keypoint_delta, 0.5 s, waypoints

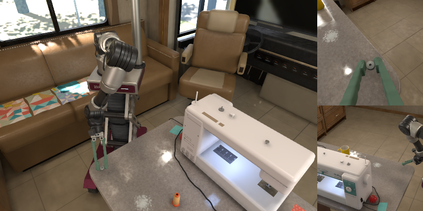R -256 816 578, 18 70 -70, -97 0 -26, 19. Camera 869, 1 62 79, 100 -1 0

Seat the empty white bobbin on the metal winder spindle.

R625366515524505525548506517
